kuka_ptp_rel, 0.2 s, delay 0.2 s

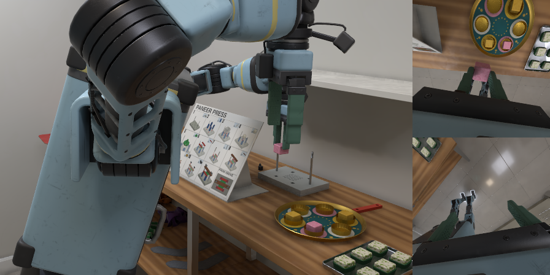R joints 16 121 40 121 -44 100 -133, 290 -320 441, 0 0 -100, 0 -100 0, 110. L joints 113 52 -83 111 97 -99 82, 443 250 253, -1 0 -100, 38 -92 0, 33. Torso joints 469. Base. Camera 107 -999 603, 9 96 -25, 100 -9 2

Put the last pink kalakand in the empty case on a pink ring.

R: PTP_REL {A1 0.20, A2 0.00, A3 0.08, A4 -0.03, A5 0.10, A6 0.13, A7 0.04}
L: PTP_REL {A1 -2.91, A2 -3.16, A3 -1.80, A4 -9.54, A5 -2.82, A6 3.76, A7 -4.74}
L: GRIP(32.0)
